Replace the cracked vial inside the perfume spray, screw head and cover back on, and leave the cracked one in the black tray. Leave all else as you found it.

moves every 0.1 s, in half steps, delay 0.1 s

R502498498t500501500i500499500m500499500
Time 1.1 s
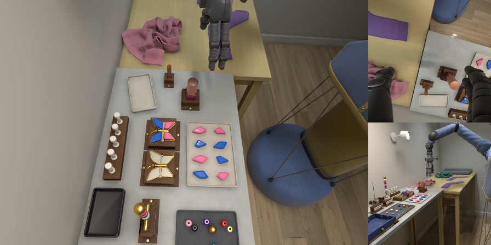C560 R529612392501600500517500402152t500408677i515590678m485590678e572495487

R499498488500514500500t500509500i500491500m500491500
R492500469500536500500t500512500i500488500m500488500
R484504451500560500500t500511499i500489499m500489499e469512459
R479508436500580502500t500508499i500490499m500490499e462514447
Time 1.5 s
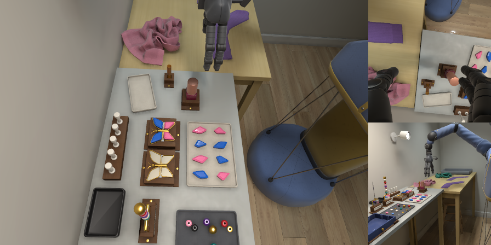C560 R527612388501600499500499400139t500418677i515580679m485580679e570496484

R478508428500590502500t500507500i500489500m500489500e459518440
R478510426500592502500t500506500i500488500m500488500e457524438
R478514428500588502500t500506500i500488500m500488500e459528440
R483514442500572502500t500507500i500488500m500488500e466526453
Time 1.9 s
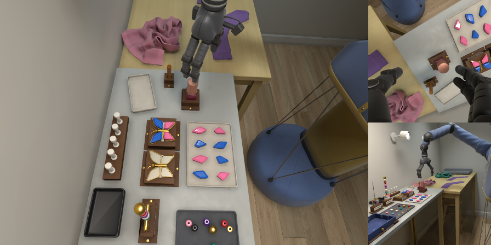C560 R521615371500600500433500426114t500428677i515564678m485564678e560500468

R487510459498552502500t500508500i500488500m500488500e476522468
R496504480498526500500t500508500i500488500m500488500
Rt500509500i500488500m500488500
R502496498500500502500t500509500i500488500m500488500
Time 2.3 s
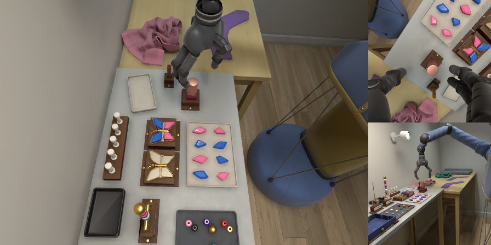C560 R519617366501600500417501444093t500436677i515552678m485552678e557502463

R502496498500500502500t500510500i500488500m500488500
Rt500510500i500488500m500488500
R502498498t500510500i500495500m500495500
Rt500512500i500495500m500495500
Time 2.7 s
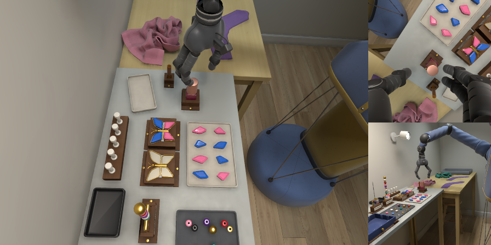C560 R519617366500600500417500444067t500448677i515538678m485538678e557502463

R504496498t500512500
Rt500507500i500499500m500499500
R504496496t500507499i500492499m500492499
Rt500504500i500499500m500499500
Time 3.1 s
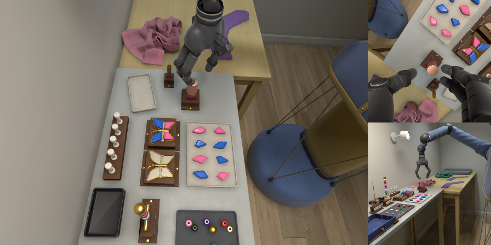C560 R519616366500600500417500444051t500461677i515535678m485535678e557502463

Rt500508499i500494499m500494499
Rt500501500i500503500m500503500
R500502500500510500500
R496508500500524500500
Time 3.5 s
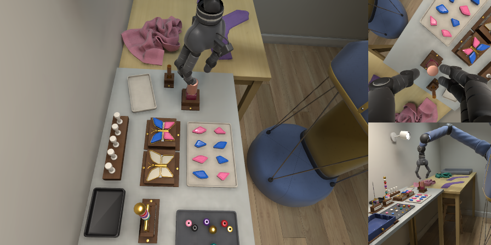C560 R519617366500600500417500444044t500465676i515532678m485532678e557502463

R494514500500538500500
R492518499500544500500i500500501m500500501
R494526500500536500500t500501500e486524499
R498536500500522500500t500508498i500494499m500494499e486524497
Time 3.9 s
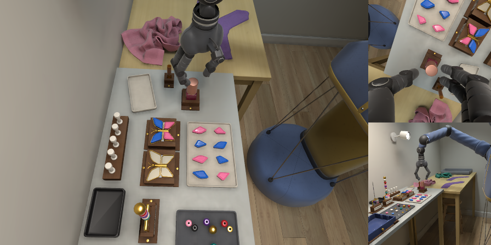C560 R517621366500600500404500471048t500464676i515535678m485535678e554507464

R500540498500510500500t500503501i500496500m500496500
R502536498t500504501i500495500m500495500
R502522498500500502500t500503501i500496500m500496500
Rt500505500i500495500m500495500
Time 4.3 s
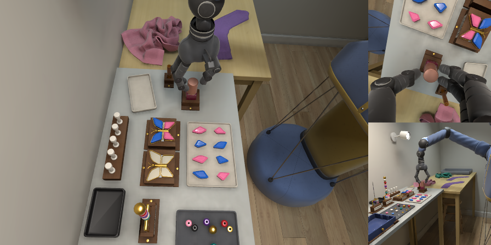C560 R517629366501600500403501475039t500469677i515530678m485530678e552511463

R504498498t500505500i500495500m500495500
Rt500505500i500495500m500495500
Rt500505500i500495500m500495500
Rt500501500i500495500m500500499
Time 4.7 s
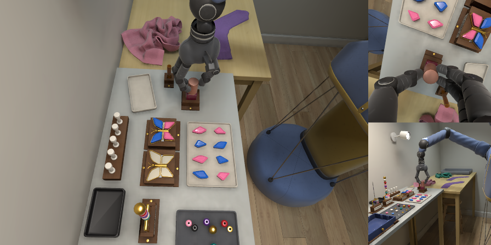C560 R517629366500600500403500475027t500475677i515524678m485525679e552511463

Rt500503499i500498499m500497499
Rt500514495i500490497m500489497
Rt500524490i500483494m500481494
Rt500521492i500485495m500484495
Ri500485494m500483494
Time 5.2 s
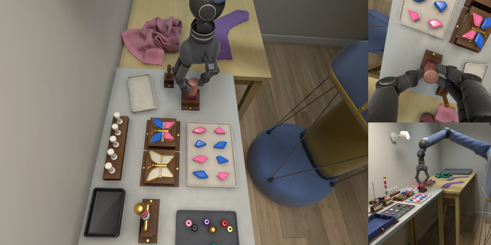C560 R517629366500600500403500475024t500477676i515522678m485524678e552511463

R502496498
hold
Ri500485495
hold
R502494498
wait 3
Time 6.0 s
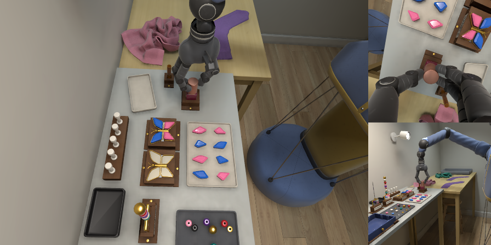C560 R517629366500600500403500475024t500477676i515522678m485524678e552511463

R502496498500486500500
R502496500500468500500
R502496500500442500500e504486494
R502496500502418500500t500523490i500482493m500481493
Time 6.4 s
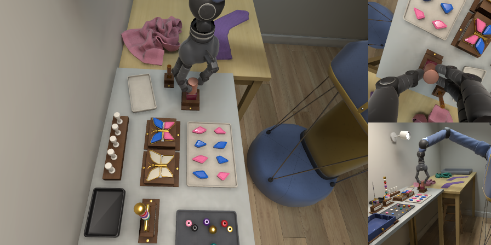C560 R517629366500600500411500454023t500477676i515522678m485523678e553510463

R502496500502404500500t500526488i500480492m500479492e509478491
R500496500500400500500t500527488i500478492m500477492
R500496500500400500500e509480491
R500496500500402500500
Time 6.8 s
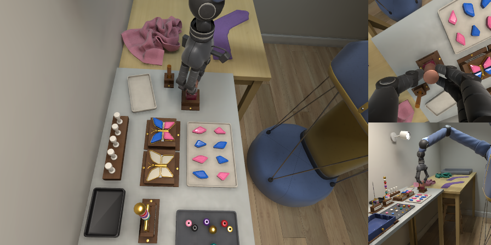C560 R516629366500600500463500407023t500477676i515522678m485523678e555505461

R500496498502402500500e509478485
R500496498502402500500
R500496498500400500500e509478485
R498496498500398500500
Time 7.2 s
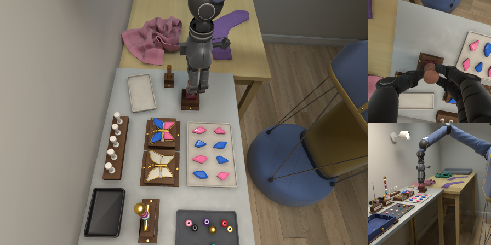C560 R516629366500600500534500406023t500477676i515522678m485523678e557500458

R500496498500398500500e510476481
R500496498502398500500
R500494496500398500500e512474479
R502496496500398500500
